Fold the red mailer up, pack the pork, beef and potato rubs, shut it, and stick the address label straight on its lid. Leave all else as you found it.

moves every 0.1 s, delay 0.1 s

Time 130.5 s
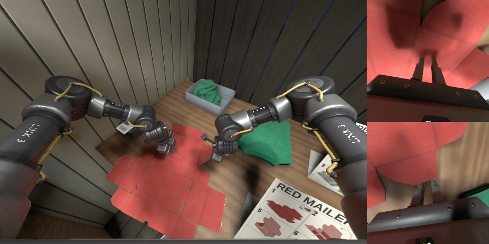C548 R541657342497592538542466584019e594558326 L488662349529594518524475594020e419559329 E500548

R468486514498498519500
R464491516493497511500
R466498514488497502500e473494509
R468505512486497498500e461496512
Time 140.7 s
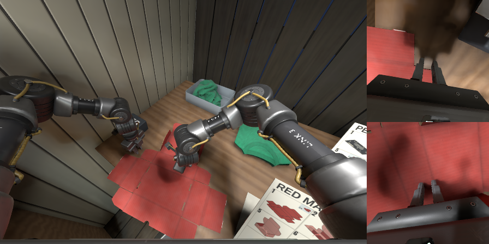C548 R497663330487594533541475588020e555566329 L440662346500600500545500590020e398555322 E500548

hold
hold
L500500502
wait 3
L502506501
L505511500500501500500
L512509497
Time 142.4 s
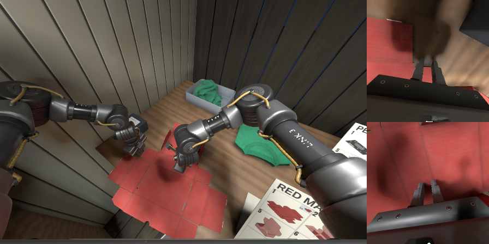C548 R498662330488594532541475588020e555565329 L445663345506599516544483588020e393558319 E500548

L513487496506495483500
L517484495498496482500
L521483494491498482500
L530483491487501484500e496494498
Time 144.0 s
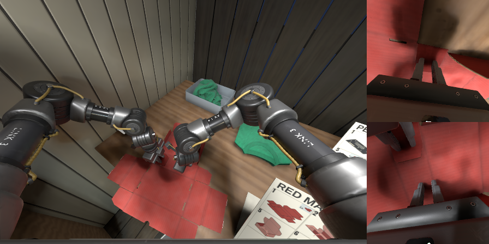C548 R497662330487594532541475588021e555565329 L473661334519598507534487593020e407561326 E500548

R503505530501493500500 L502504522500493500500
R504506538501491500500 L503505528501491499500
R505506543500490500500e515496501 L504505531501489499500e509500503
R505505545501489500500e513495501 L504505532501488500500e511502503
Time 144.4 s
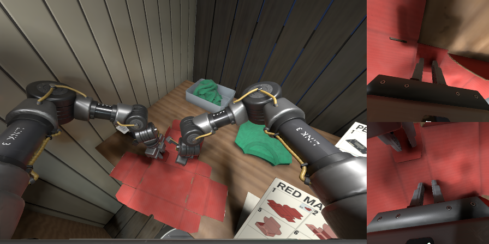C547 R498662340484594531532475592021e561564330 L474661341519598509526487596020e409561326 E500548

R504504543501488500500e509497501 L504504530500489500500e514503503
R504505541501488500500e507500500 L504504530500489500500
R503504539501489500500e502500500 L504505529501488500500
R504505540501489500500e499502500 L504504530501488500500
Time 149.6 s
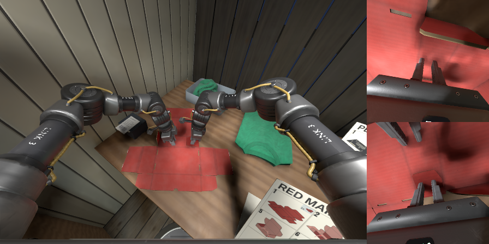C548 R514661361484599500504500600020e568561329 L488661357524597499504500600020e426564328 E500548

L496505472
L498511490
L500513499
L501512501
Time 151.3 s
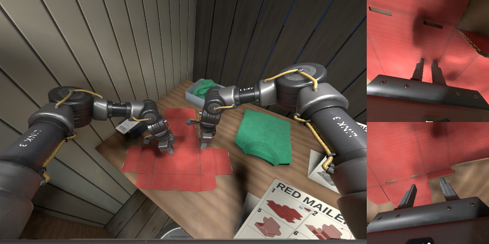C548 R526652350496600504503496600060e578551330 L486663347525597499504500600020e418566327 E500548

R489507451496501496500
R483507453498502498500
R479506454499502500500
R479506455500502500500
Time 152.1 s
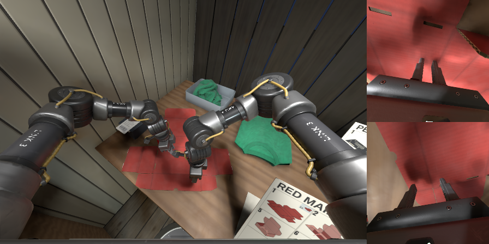C548 R512657307500600500508500600060e560559330 L487663347526597499504500600020e419566328 E500548

R480506454500502500500e462514495
R480507455500502500500
R482510461
R485513468499501500500
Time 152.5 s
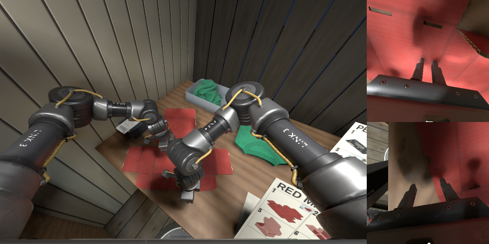C548 R504659290500600501510499599060e547563328 L487662347526597499504500600020e419566328 E500548

R492514483
R498513496
R501508510
R501503518
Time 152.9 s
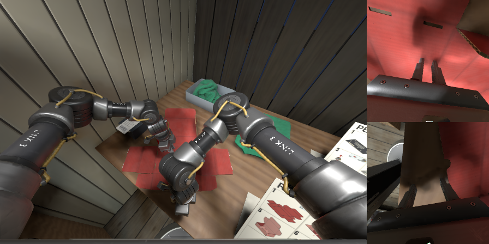C548 R501664284500600500511500599060e539570325 L487662347526597499504500600020e419566328 E500548

R500502516
R500501509501500501500
R499500508502500508500
R499497507502500515500
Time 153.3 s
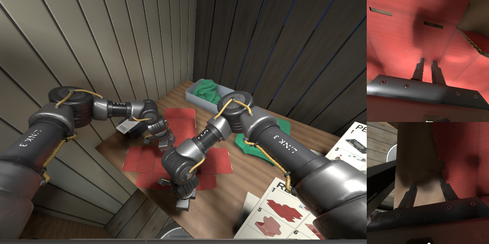C547 R502664287496600500511500599058e545570326 L487662348526597500504499600020e419566328 E500548

R499493508503500519500
R500491508505498519500e547507504
R501489509509495517500
R501488511512494513500
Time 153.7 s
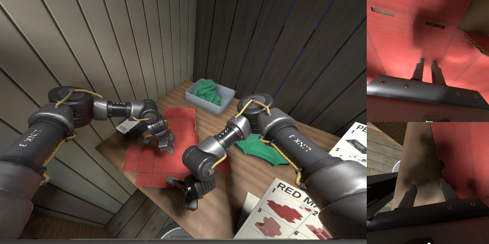C548 R501661288474596504508498600059e558573328 L486662347526597500503499600019e418566328 E500548

R500485514514495505500
R499484519515497499500
R498483526512499494500
R498484534507501492500
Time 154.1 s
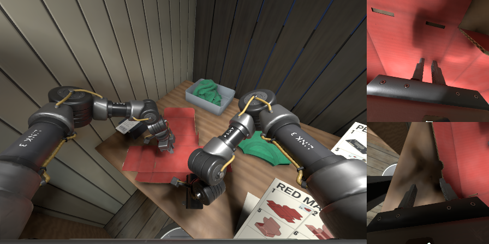C548 R502655293468593519502481598058e559570329 L486663348525597500503499600019e418566328 E500548

R499487542500502492500 L501509498
R503491547492502493500
R504497544488501495500e538487503
R503502537488501497500e529492502 L501509498499500500500
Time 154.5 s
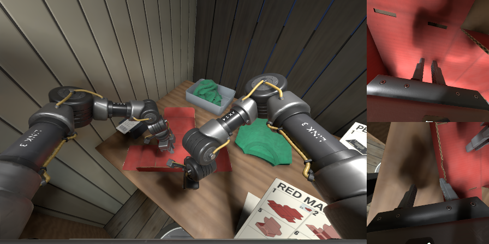C548 R503650308479597516502485599059e560558330 L487663347526597500503499600019e419566328 E500548

R502508529490501498500e518501500 L501509498
R501512522492500498500
R501514515495500499500
R501515510497500500500
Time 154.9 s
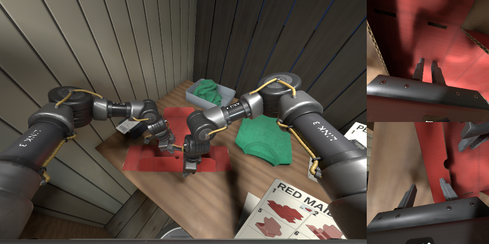C548 R503653318482598502502498600060e568557330 L487662347526597500503499600019e419566327 E500548

R501516506
R502519505
R502522504498501499500
R502523503
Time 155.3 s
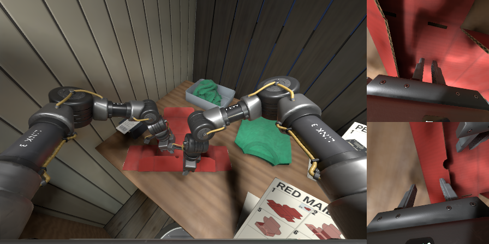C547 R503656321482598504502496600059e569561331 L486663348526597501503498600019e419566328 E500548

R502522501
hold
R502519500
hold
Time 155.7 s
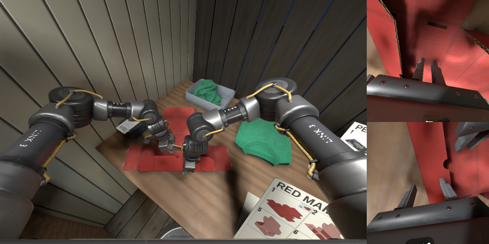C547 R503657322483598506503494600060e568561331 L487663348526597501503498600019e419566328 E500548

hold
hold
hold
hold
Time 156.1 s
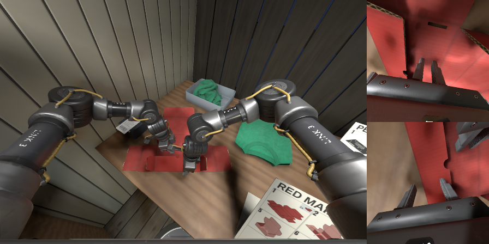C548 R503659322483598505503495600061e568562330 L487662347526597500503499600019e419566328 E500548

hold
hold
hold
R502494492495499495500
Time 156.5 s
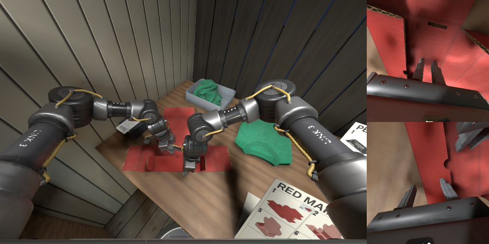C548 R503659322483598505503496600061e568562330 L487662348526597500503499600019e419566328 E500548

R502479485495498491500
R501474472496498493500e478476501
R502480462e486485500
R511499464498500501500e503503500
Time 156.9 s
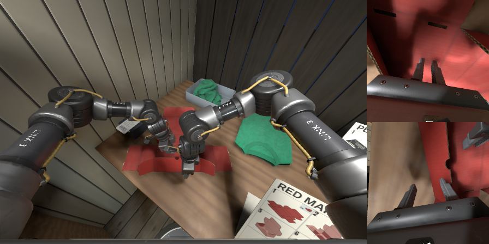C548 R503651313491600501500499600060e562556330 L487662347526597500503499600019e419566327 E500548

R522516472499500503500e519518500
R528523479499500504500
R534524483499500502500
R534520487 L500509499
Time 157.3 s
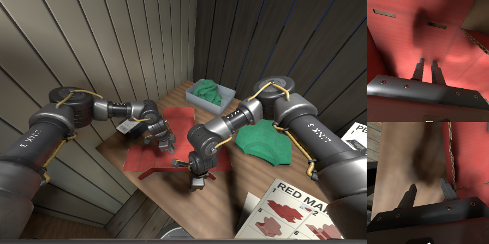C548 R512656302488599501500499600060e567560330 L487663347526596500503499600019e419566328 E500548

R536512491
R535507499
R532503510
R527501523e538492493
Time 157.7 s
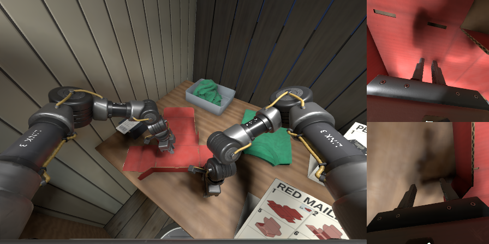C548 R528661300486599501500499600060e586566327 L487663347526597500503499600019e419566327 E500548

R521500531e532489494
R510500532e519492496
R500500531e507494499
R491501529e494496502
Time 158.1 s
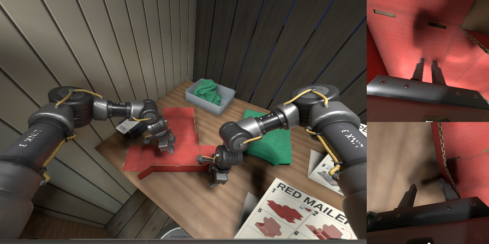C548 R533661312486599500500500600060e595563325 L486663347526597500503499600019e418566327 E500548

R483501527e486497505
R475501521e477498507
R470500514
R467500504
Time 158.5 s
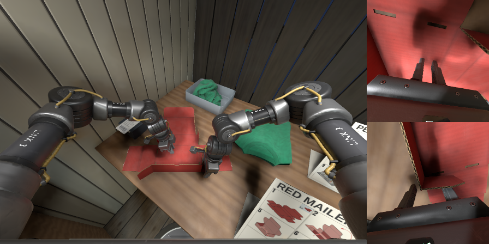C548 R525661320486599500500500600060e589562327 L486663347526597500503499600019e418566327 E500548

R467501495
R471501494
R477501497
R487500500
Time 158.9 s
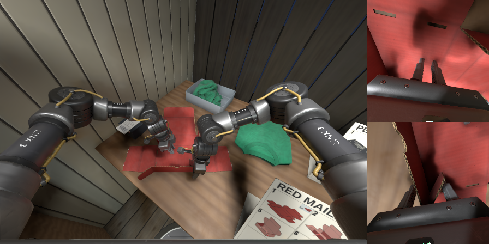C548 R513661319487599500500500600060e577564329 L487663347526597500503499600019e419566327 E500548

hold
hold
hold
hold
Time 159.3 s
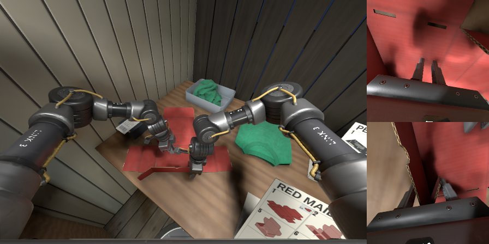C548 R511661319486599501500499600060e573564329 L487663347526597500503500600019e418566327 E500548

R500501501499500500460 L500507499499500500540
R500501501499500500460 L500506499
R500501501500500500460
hold
hold
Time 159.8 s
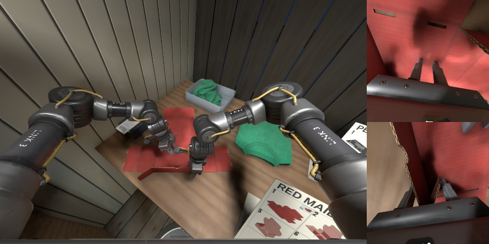C548 R511661319486599500500500600060e573564329 L487663347526597499503500600033e418566327 E500548

L500506503500500500500
R501501502499500500460
R500500500500500500468
R500500500
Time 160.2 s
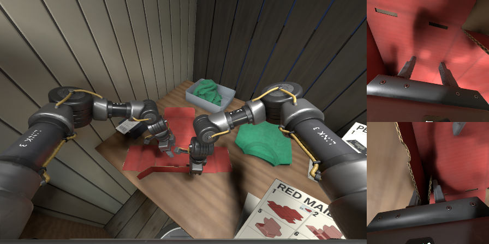C548 R511661319486599500500500600017e573564329 L487663347526597499503500600059e418566327 E500548

hold
hold
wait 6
R500499501499499501540 L500507499
R500499501499499501540 L500508499
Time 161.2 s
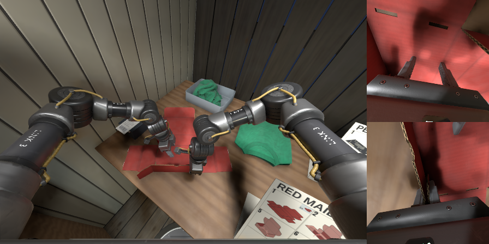C548 R511661318486599501501499600010e573564329 L487663347526597499503500600059e418566327 E500548

R499499501500499501540 L500509499
R500496501500499500540
R503483506500500500540
R505467511500501500540e507471502 L499505500
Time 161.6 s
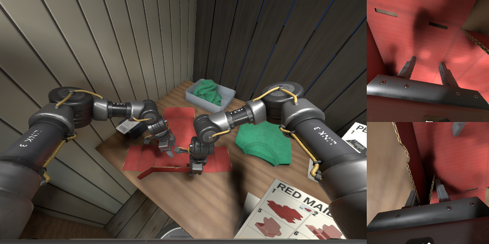C548 R511659319486599500500500600051e574562330 L487663347526597499503500600059e418566327 E500548

R509455511500500500540e512459502 L494489501500500503500
R511452509500498500527 L488469503500500506500
R511466508503485497500 L485451505500499507500
R509485509506472493500 L484447502500499507500e496457503
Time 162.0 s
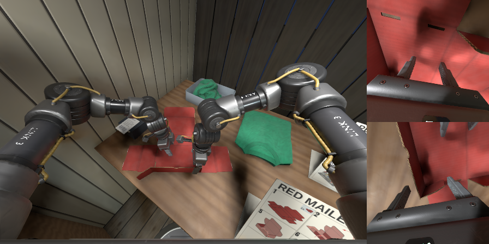C548 R514640322486599501498499600100e579545329 L484654347521598499503500600059e417557327 E500548

R506496510507467492500 L486458491500499505500e492464500
R505498512508467492500 L487472479500499504500
R506498513508466492500 L490487464
R506498513508465492500 L493495453
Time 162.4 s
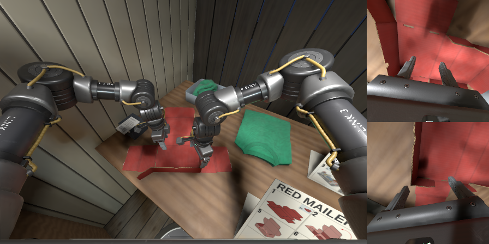C548 R517639327495600506458492590100e574542329 L478640344515599500501500600059e414548327 E500548

R506496513508464493500 L494497446e488498497
R506496512508464493500 L494498444
R506500513509464492500 L494498445
R505505514509465492500e493496499 L494501447
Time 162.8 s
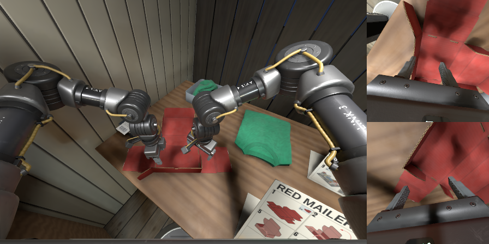C548 R520638332500599516418490556100e571538329 L476639323514599500501500600059e410548326 E500548

R505519516507472493500e494509501 L494511457
R504533517505480494500e494524503 L495523468
R503546519504482494500e493533503 L495538478
R503549519505483494500e492537502 L492548486
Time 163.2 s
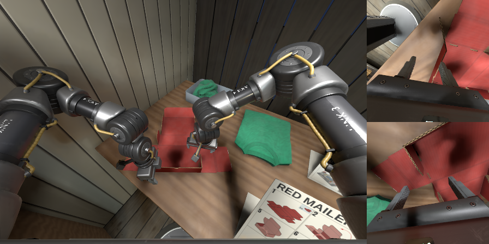C548 R521648340501596527401497514100e567545330 L473645303514599500501500600059e411557327 E500548

R502539513503489496500 L480543489
R500525504e504530499 L471530491
R499515499501500500500e506524499 L477516493
R500510498 L489505497
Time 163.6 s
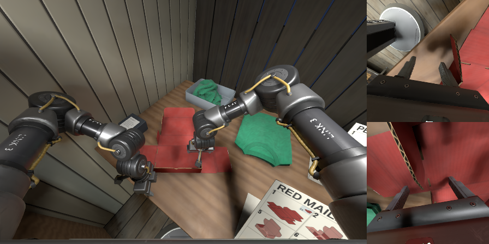C548 R522661344502595530400502500100e567554329 L466660298514599500501500600059e404569322 E500548

R501508500 L487500505
R502510500 L478500514
R501510500 L475501524e470489487
R501510500 L480501531
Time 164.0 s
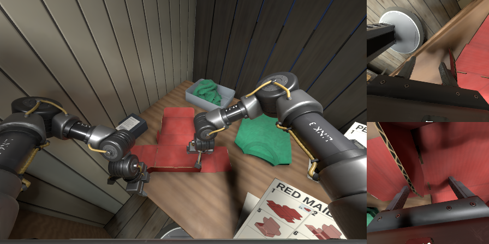C548 R521663344500595531400500501100e568558330 L458660301514599500501500600059e394569319 E500548

L490500533
L500500531
L510500529
L517500527
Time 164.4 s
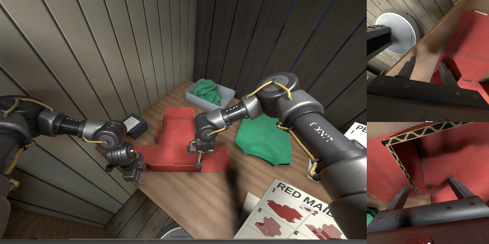C548 R522663345500595532400500501100e569558331 L454661314514599500501500600059e390565317 E500548

L524500522
L530500514
L533500503
L532500495
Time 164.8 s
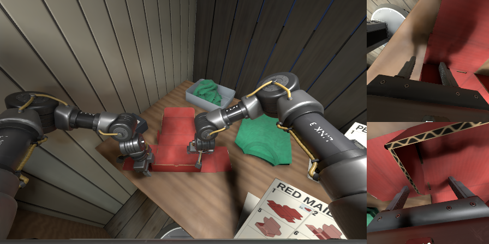C548 R522663345500595532400500501100e569558330 L463661321514599500501500600059e398565321 E500548

L529501495e530502510
L522501498
L513501500
hold
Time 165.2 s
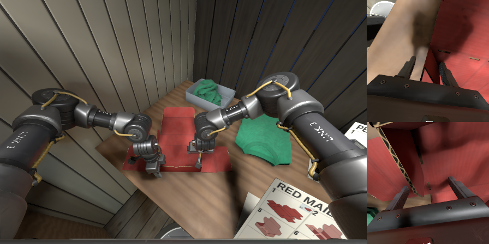C548 R522662345500595532400500501100e569557331 L475660319514599500501500600059e410566326 E500548

hold
hold
hold
L500500501500500500460
L500500501500500500460
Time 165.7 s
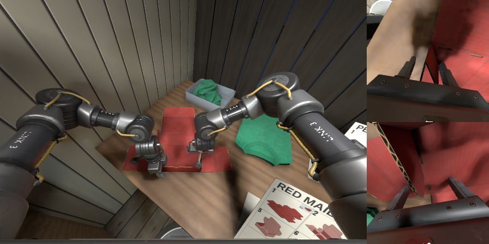C548 R522662344500595532400500501100e569557330 L476660319514599500501500600059e411566326 E500548

L500501502500500500460
L500501502500500500460
L499501501500500500467
hold
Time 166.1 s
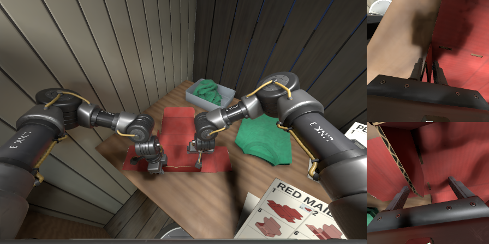C548 R522662344500595532400500501100e569557330 L476660319514599500501499600020e411566326 E500548

hold
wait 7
L499501501499501500531
hold
L499500501
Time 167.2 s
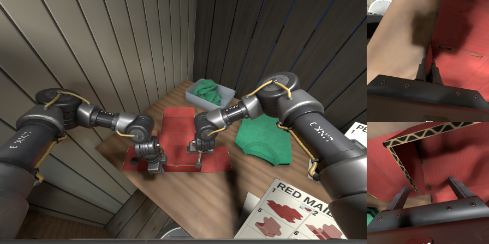C548 R522662344500595532400500501100e569557330 L476660319514599501501499600012e411566326 E500548

hold
hold
L501501502
hold
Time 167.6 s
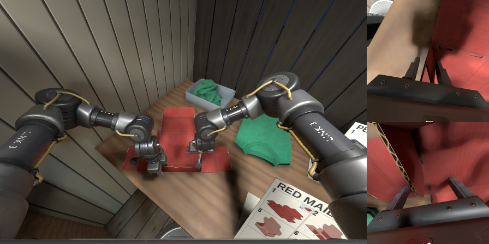C548 R522662344500595532400500501100e569557330 L476660319514599500501500600040e411566326 E500548

hold
L499491504
L496475509
L493459511
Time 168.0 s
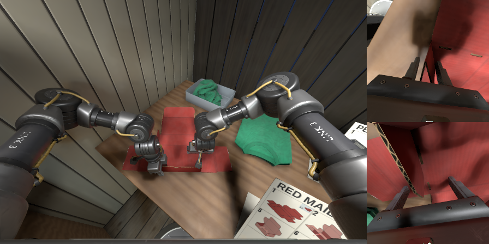C548 R522662344500595532400500501100e569557330 L476659319514599500501500600040e411565326 E500548

L490452510
L488459515501507502500e491460499
L488476527503521505500
L490491536504531507500
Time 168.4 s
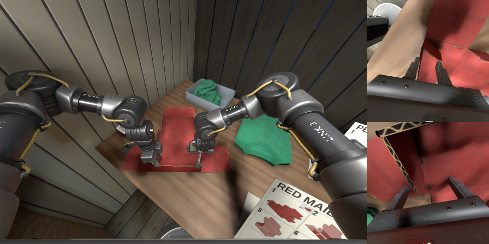C548 R522663345500595532400500501100e569558331 L472641324513599501505499600040e406551326 E500548

L490496540504534507500
L489496541505535507500
L488496543506537508500
L491498545506537507500
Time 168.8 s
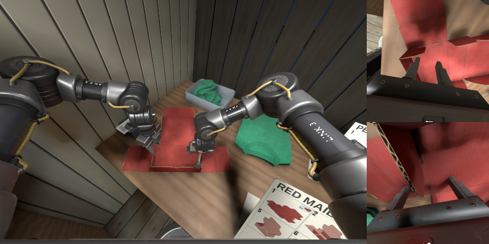C548 R522663344500595532400500501100e569558330 L467638339504600503550495586040e410544326 E500548

L495502547504537505500e516491503
L498505548502537503500e520495504
L499506548501536503500e521498504
L500506547501535502500e524499504
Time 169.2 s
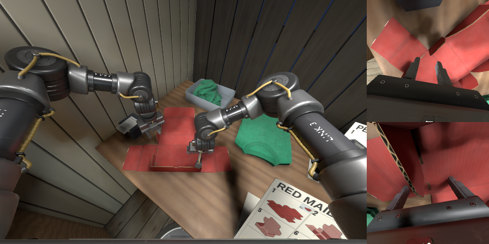C548 R522663344500595532400500501100e569558330 L465638357500600507587497549040e417540328 E500548

L500507543501532502500e526502504
L500505534501525502500e521503503
L500504521501516501500
L499503511501508501500
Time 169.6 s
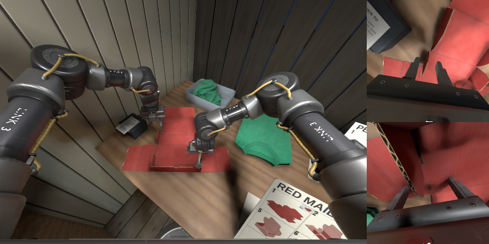C548 R522663344500595532400500501100e569557330 L464639374500600508600500506040e427541329 E500548

L500502505
hold
hold
hold
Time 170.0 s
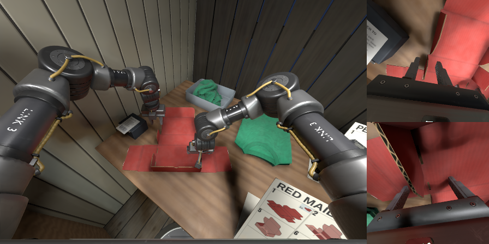C548 R522663345500595532400500501100e569558330 L464640377500600509600500499040e429541330 E500548

hold
L499502502
L499503502
hold
hold
